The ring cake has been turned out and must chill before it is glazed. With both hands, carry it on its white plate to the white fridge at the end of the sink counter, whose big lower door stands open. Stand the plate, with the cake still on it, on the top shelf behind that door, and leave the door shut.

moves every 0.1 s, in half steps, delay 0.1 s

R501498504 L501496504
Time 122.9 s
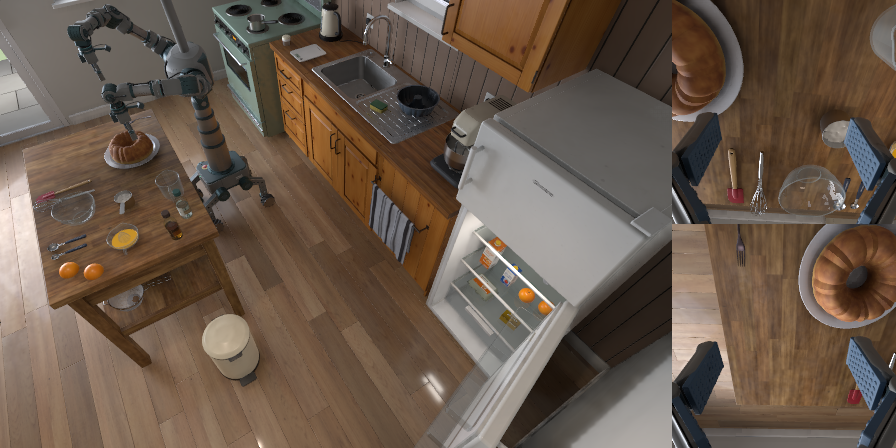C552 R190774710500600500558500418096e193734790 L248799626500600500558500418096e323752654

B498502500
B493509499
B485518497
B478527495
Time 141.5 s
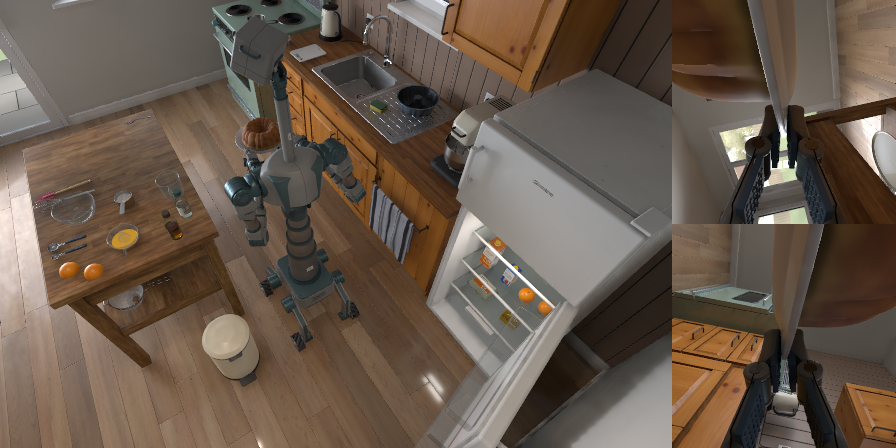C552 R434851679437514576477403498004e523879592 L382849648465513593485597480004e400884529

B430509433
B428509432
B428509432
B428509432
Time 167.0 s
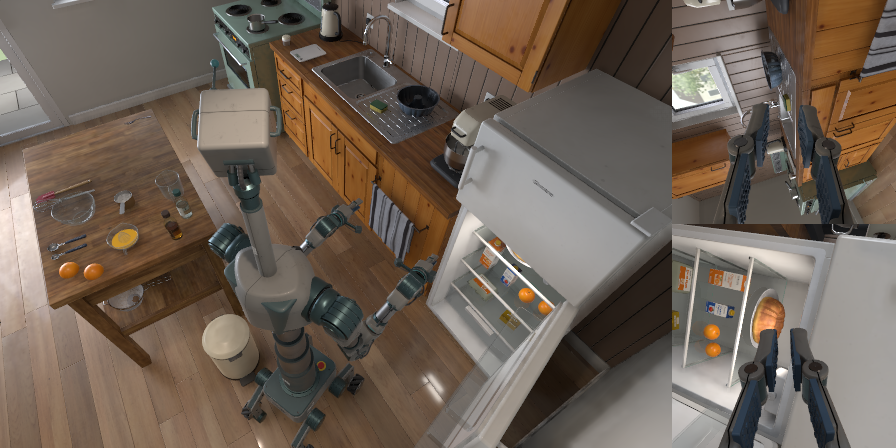C552 R587813448554542573515410541010e511850383 L515815526559526576469595491024e426847453

R543488400490506510500
R543488400492506509495
R544488398492506509500
R544488398490506510500
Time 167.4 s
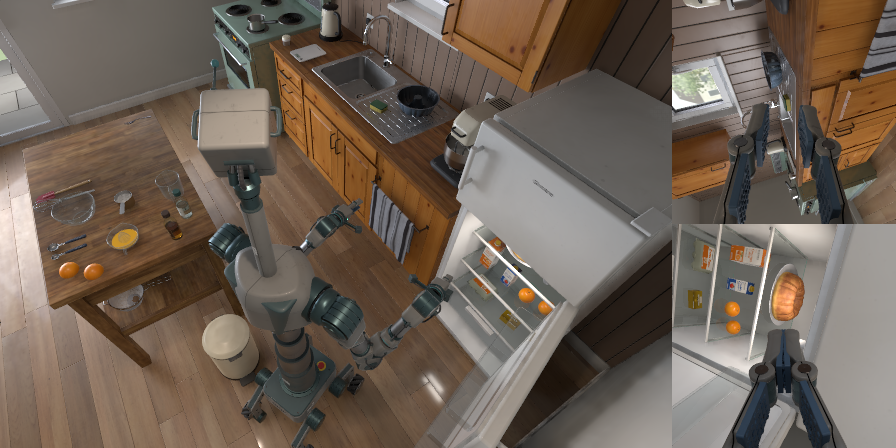C552 R597811426554550568523414545000e522848374 L516815526559526576469595491024e426847453

R544490398490506510500
R544490398490506510500
R544492398492506509500e546472420
R544494401492506509500e538466396
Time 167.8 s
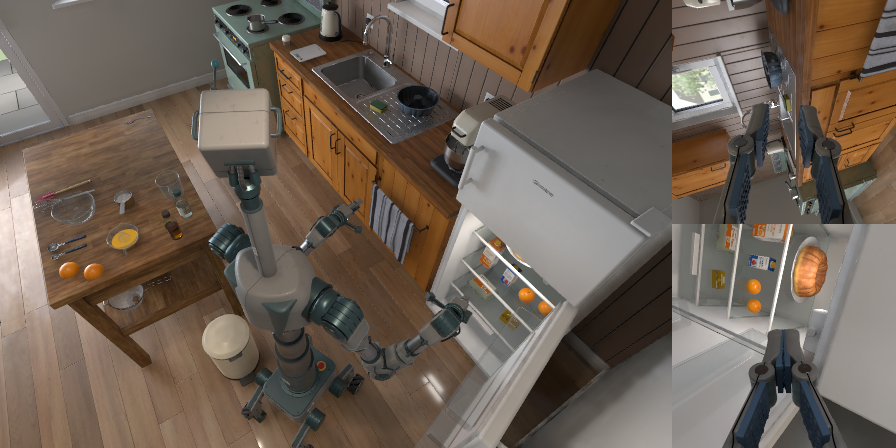C552 R607810404552558562531419549000e533843361 L516815526559526576469595491024e426847453

R543494400492506509500e531462404
R543494400493506511500e524458412
R543496402492508509500e521456420
R544496401492508509500e521458440
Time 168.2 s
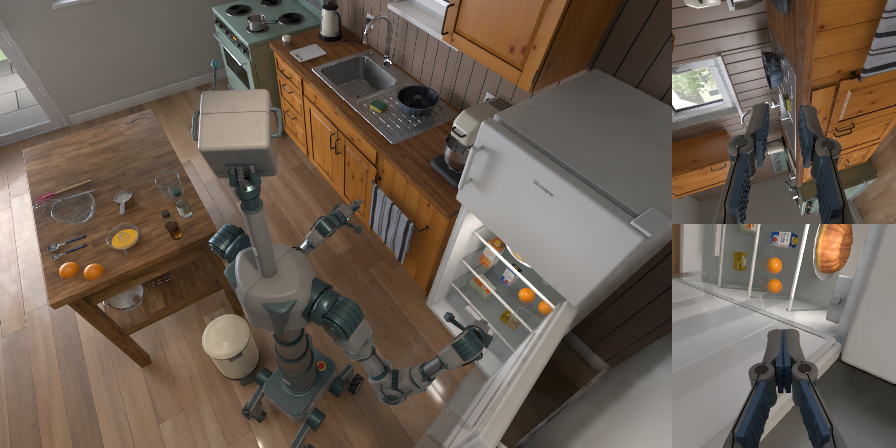C552 R617810382550565557540424552000e539834341 L516815526559526576469595492024e426847453

R543496400492506509500e518454439
R543496402492506509500e517450435
R543496400492506509500e520452448
R544496398492506509500
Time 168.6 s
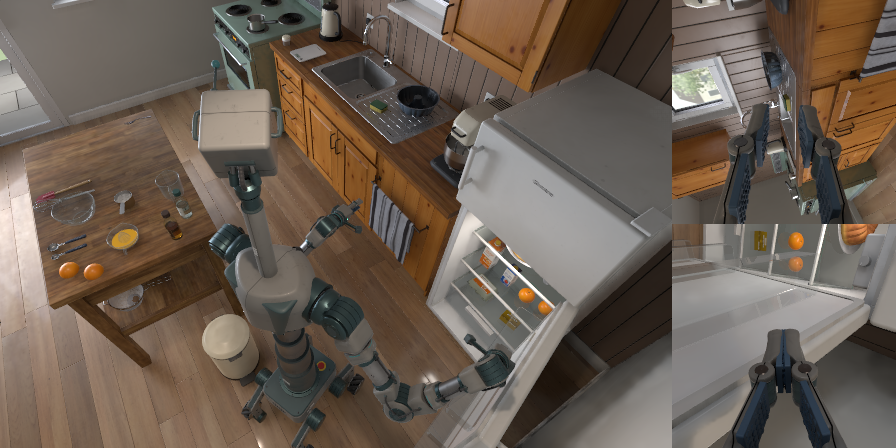C552 R628810360547572551547431554000e543824328 L515815526559526576469595491024e426847453

R544496401489508509500
R543498402489508509500
R543498400491508507500
R544500401492506509500
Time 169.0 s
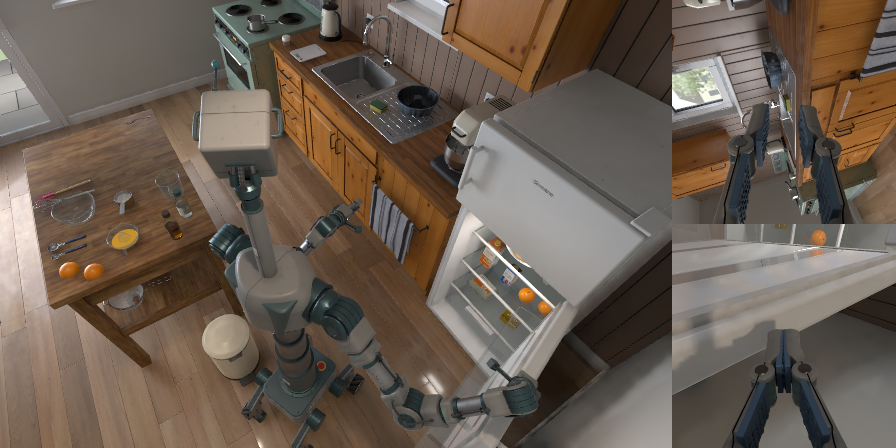C552 R638810338544578545555438556000e549813322 L516815526559526576469595491024e426847453

R546510407491506507500
R548526419492506506500
R540546441
R529560462
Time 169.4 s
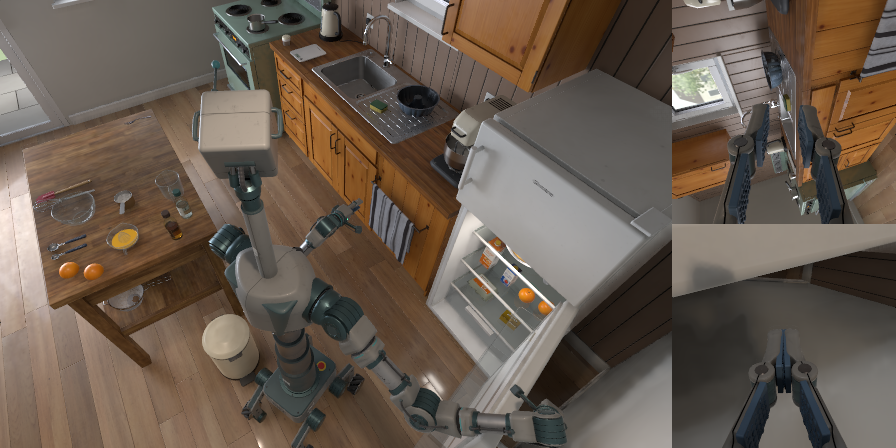C552 R648816320540582541559443557000e555801320 L516815526559526576469595491024e426847453

R514568482
R501568494
R493554501
R494532502
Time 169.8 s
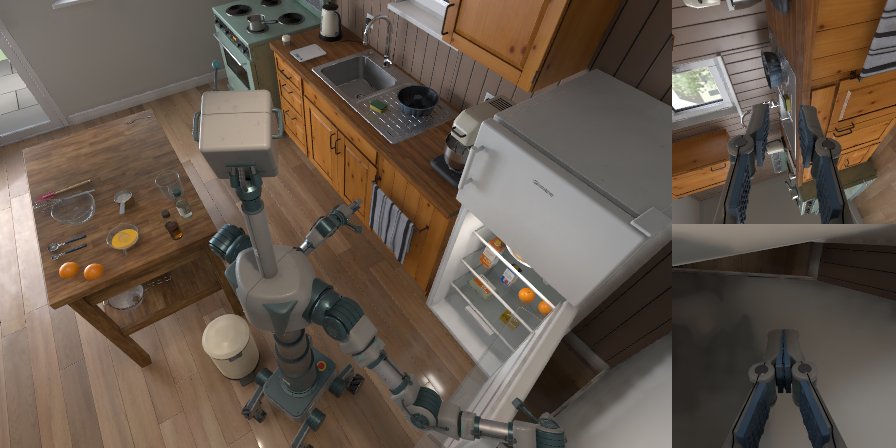C552 R650830318541582540559443557000e554805321 L516815526559526576469595491024e426847453

R494514502
R496502501
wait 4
R496494501
hold
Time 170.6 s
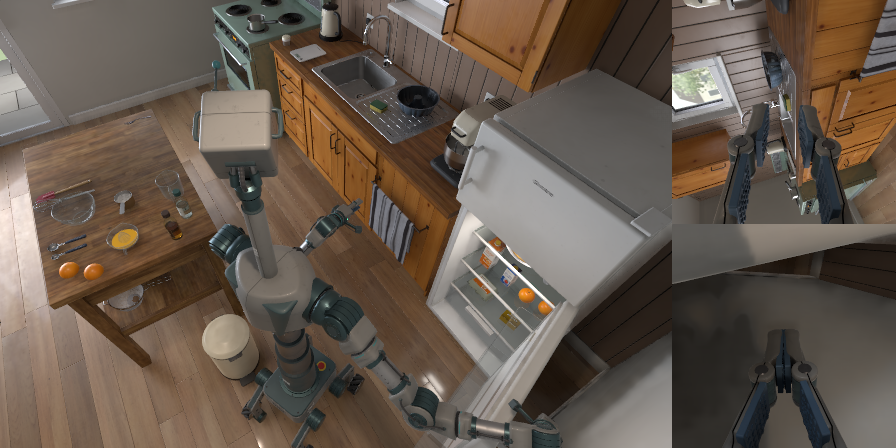C552 R650832318541582540559443557000e554806322 L515815526559526576469595491024e426847453

hold
hold
R489496506
R482496512
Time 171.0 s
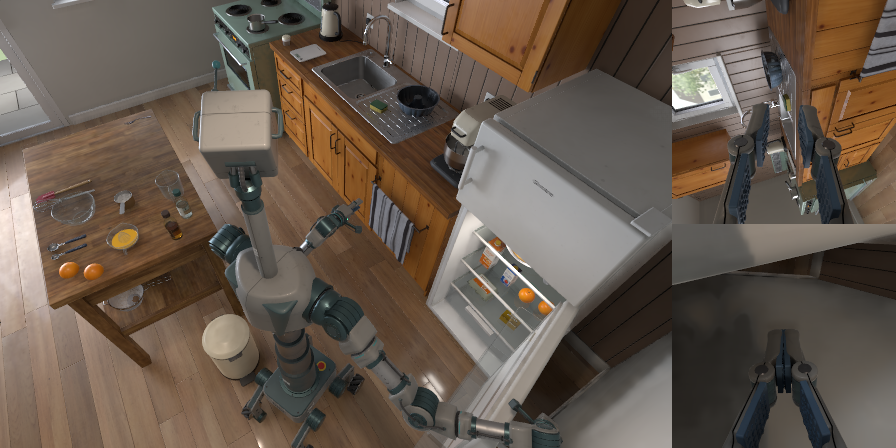C552 R649832319541582540559443557000e553807322 L516815526559526576469595491024e426847453

R471496521e478522495
R461496528
R452498536502500499500
R444496545
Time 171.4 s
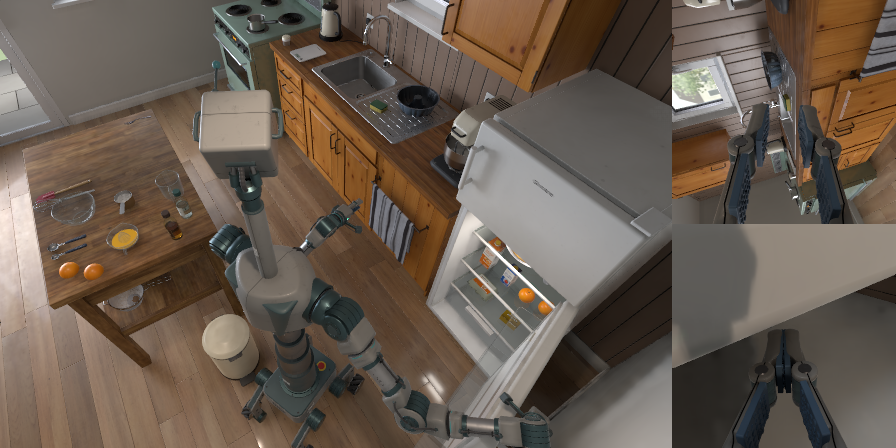C552 R642832325542582539559442556000e546815321 L515815526559526576469595491024e426847453

R435498557503498498500
R427498568505498496500
R421498578505500496500
R420496586506498498500
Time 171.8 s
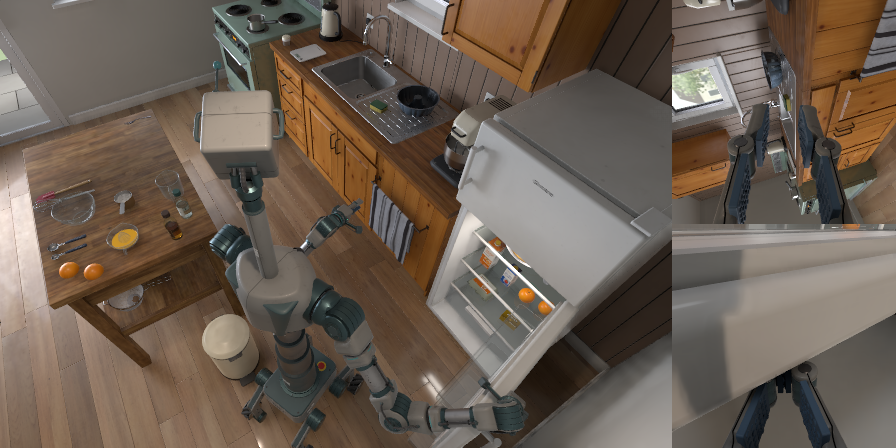C552 R628832338544580541558440555000e534827325 L516815525559526576469595491024e426847453

R427496591506498498500
R434498593505498496500
R441498596505498496500
R443498599506498498500
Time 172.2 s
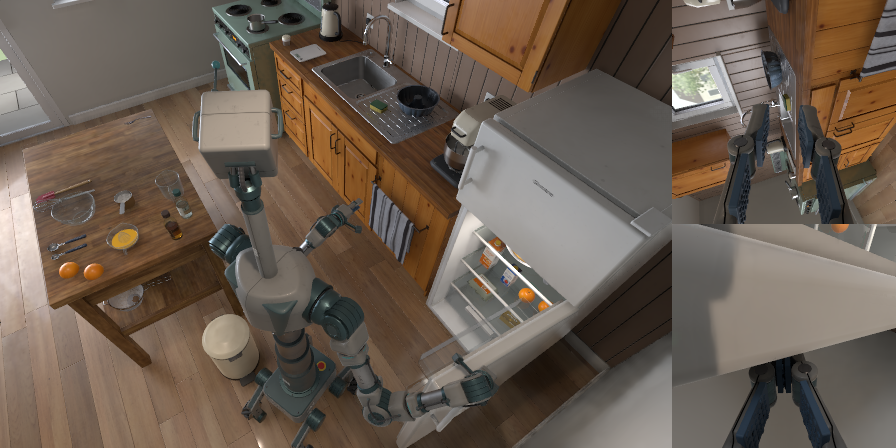C552 R614832359546577543556437554000e524837332 L515815526559526576469595491024e426847453

R450498601505500496500
R457498603505498496500
R464498605506498498500
R468498607508498497500
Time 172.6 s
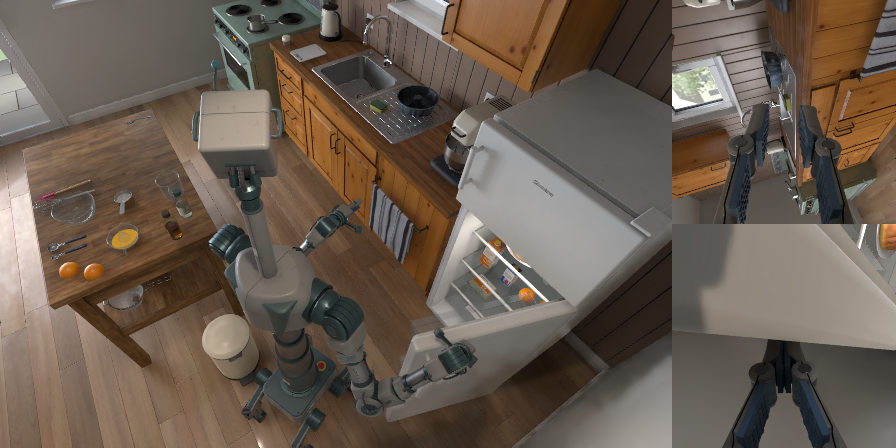C552 R605832381549575545554434552000e520843341 L515815526559526576469595491024e426847453

R475496610506498495500
R480496610505498496500
R487494610505498496500
R495496609506498495500
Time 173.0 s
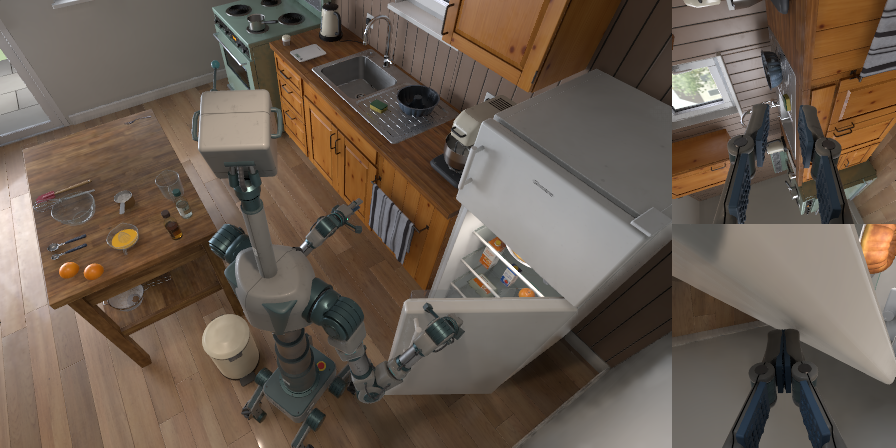C552 R601832406551572547552430550000e521846352 L515815526559526576469595491024e426847453

R500496610508498497500
R506496610508498497500
R515496608506498495500
R520496606505500496500
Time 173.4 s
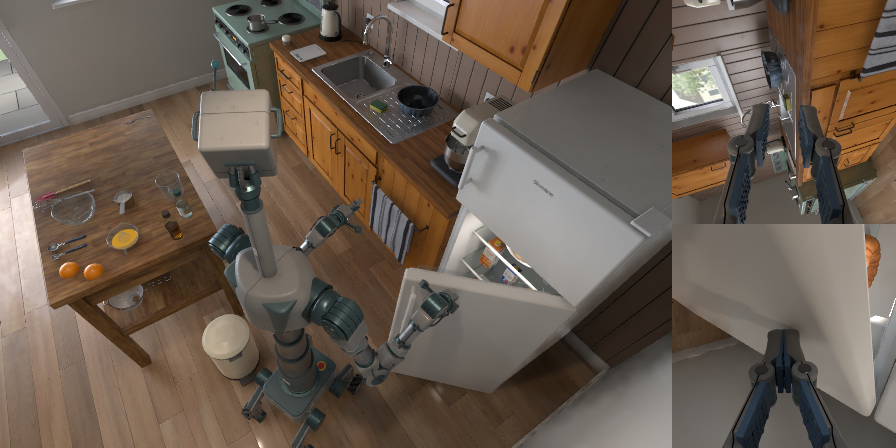C552 R603833430553568550549427547000e525847367 L515815526559526576469595491024e426847453

R528496606505500496500
R534496604506498495500e531484565
R540498601506498495500e531480562
R546498596506500495500e532476566
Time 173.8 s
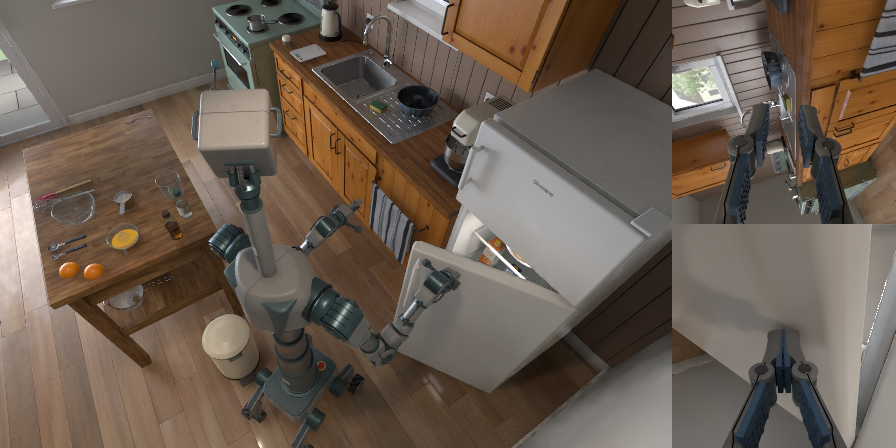C552 R611833453555565553547424545000e532843382 L515815526559526576469595491024e426847453

R552496594505500496500e533470568
R559496591505500496500e535464567
R563498586505500493500e537458563
R565498581505500493500e537454560
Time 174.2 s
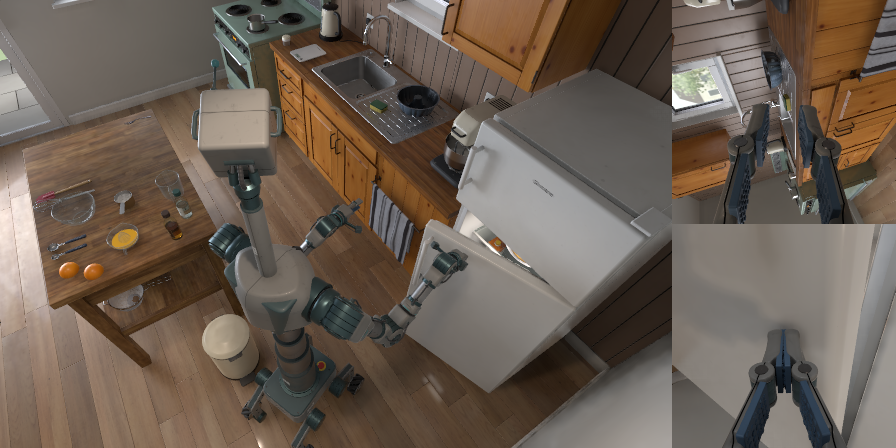C552 R624833474557562555544421543000e540835397 L515815526559526576469595491024e426847453

R559496568e535454554
R552496556503500498500e533456545
R542498540503500498500
R533498525503500498500
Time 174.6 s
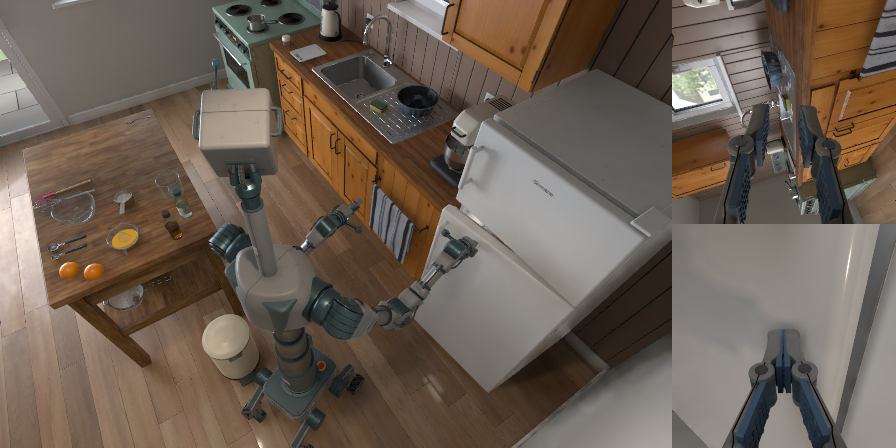C552 R636833487558559556542420542000e547826407 L516815526559526576469595491024e426847453

R528496519
R526496517
R526498517502502499500
R522498515
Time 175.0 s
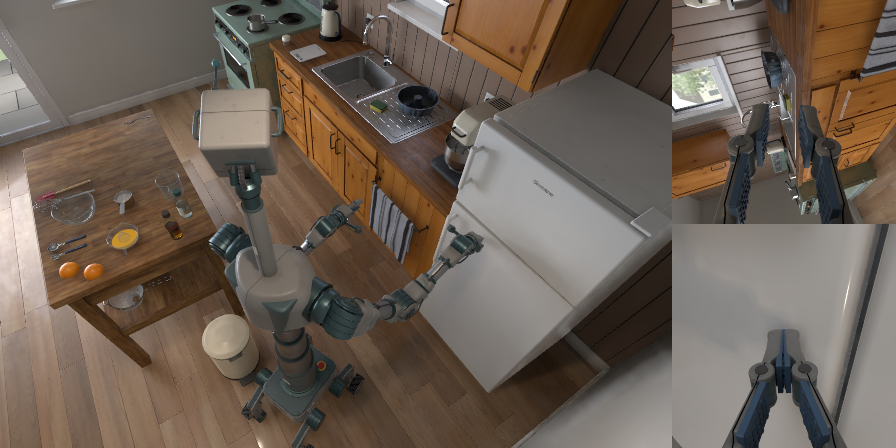C552 R642833492559558556542419541000e551820412 L515815526559526576469595491024e426847453

R516498510502500499500
R512498506
hold
hold
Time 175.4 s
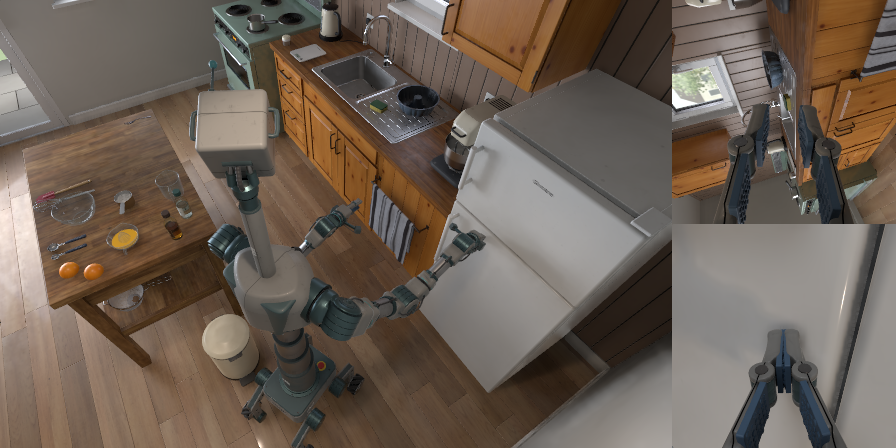C552 R643833493559558556542419541000e552818413 L515815525559526576470595492024e426847453

R512498506
hold
R511498504502500499527 L501500502500500500520
R499496498 L501500502
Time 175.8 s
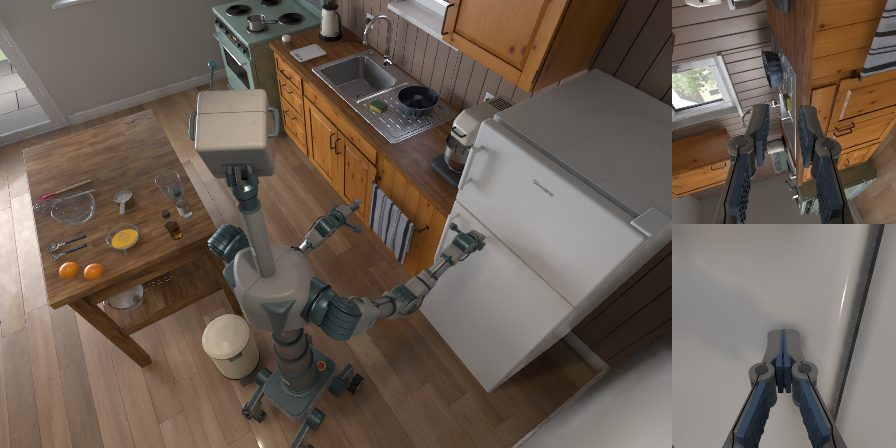C552 R643832493559558556542419540001e552818413 L515815525559526576470595492026e426847453

R482498486502498499540 L501500502500500500540
R451492467502498499539
R425488447500500500540 L495496497500500500529
R409488440500500500528
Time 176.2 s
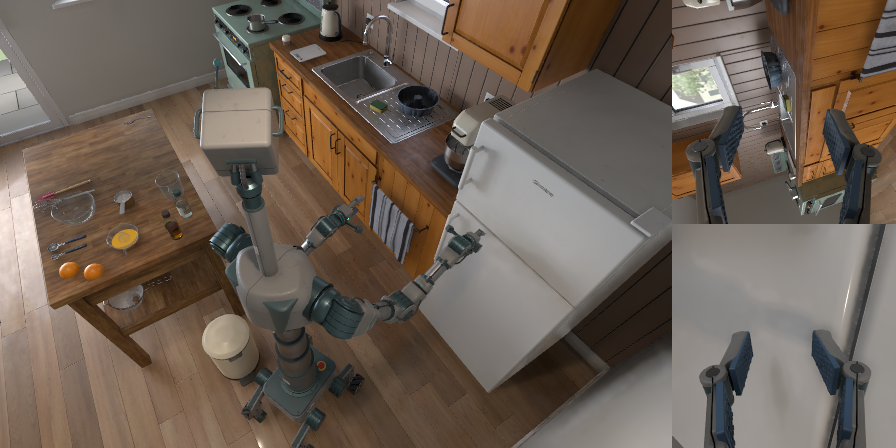C552 R634831488559557557541418540064e545827408 L516816526559526576469595491073e426847453

R407490441500500500531e450558450 L493496498500500500523
R411492443e453548450
R421494448e455540459
R439496459e465528472
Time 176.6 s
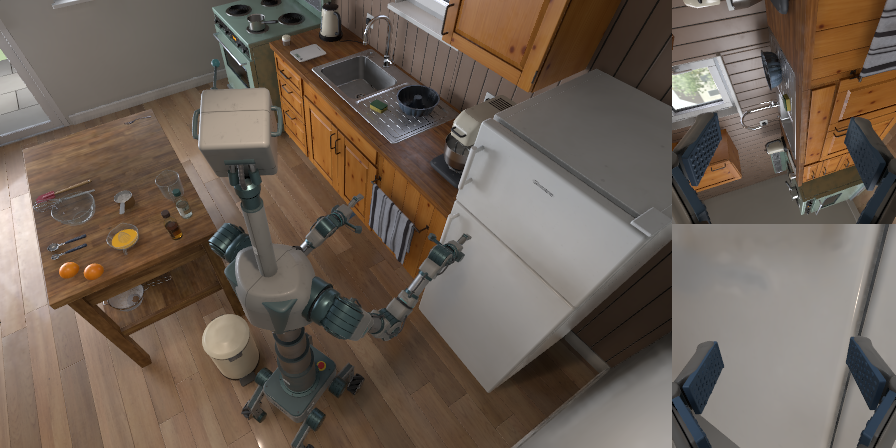C552 R615829476559557557541418540095e534839397 L515815526559526576469595491096e426847453

R461496470e478518482
R479498483e491508492
hold
hold
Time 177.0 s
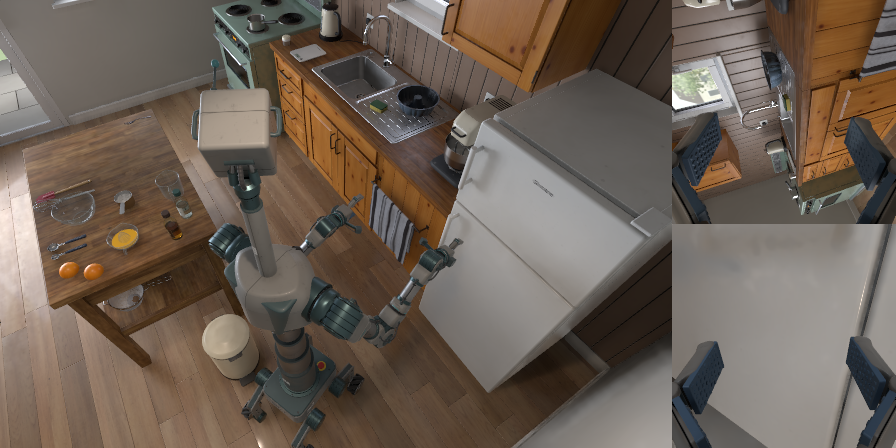C552 R610829473559557557541418540095e531841395 L515815526559526576469595491096e426847453

L497496500
hold
hold
R498498497 L494496499
hold
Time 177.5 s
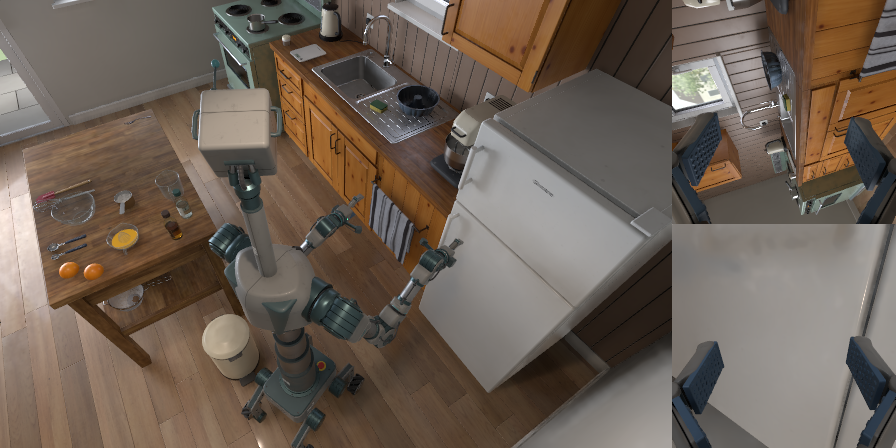C552 R610829472559558557541418540095e531841394 L515815526559526576469595491096e426847453

hold
hold
hold
hold
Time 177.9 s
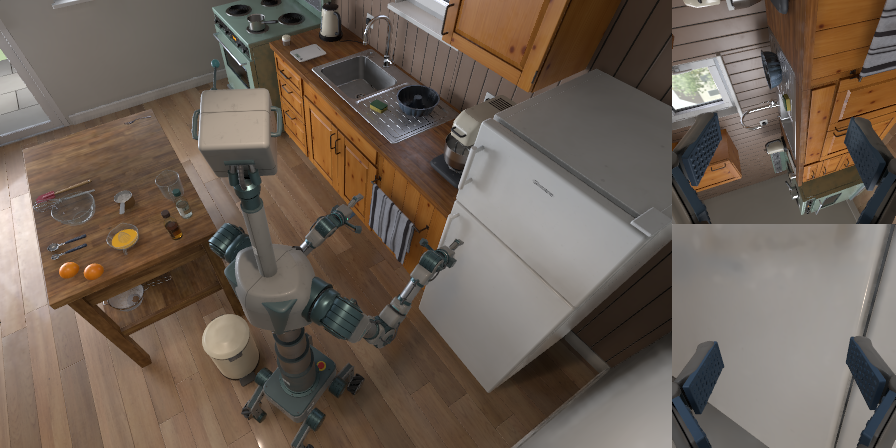C552 R610829472559558557541418540095e531841394 L515815526559526576469595491096e426847453

hold
hold
hold
hold
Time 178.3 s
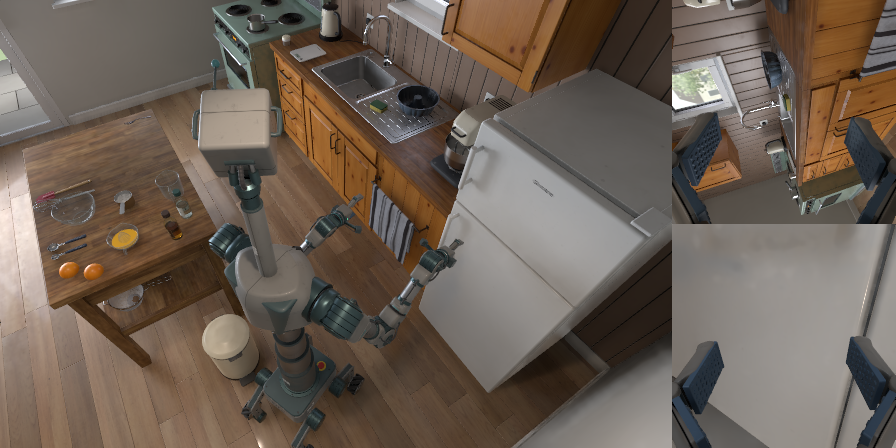C552 R610829472559558557541418540095e531841394 L515815526559526576469595491096e426847453

done
